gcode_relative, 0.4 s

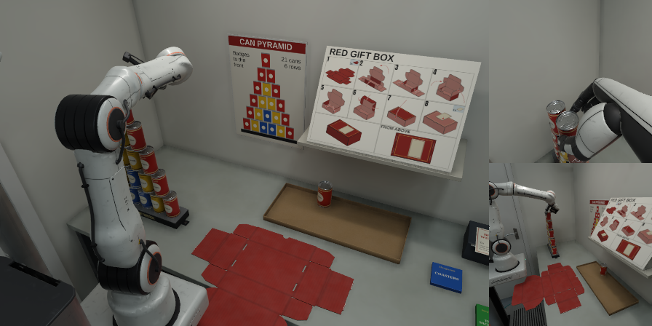R 506 350 476, -31 61 -73, 81 57 13, 28, tips 21 33 176, 21 102 177, 9 64 89, -14 61 79, -31 59 72. Base. Camera -332 -517 1011, 72 38 -58, 42 -90 -6

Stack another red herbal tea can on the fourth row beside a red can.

G91 G1 X0.0 Y-0.1 Z-0.9 A0.0 B0.0 C0.0 S33.2
M100 (thumb) -0.8 -19.5 3.7
M100 (index) -2.1 20.2 3.7
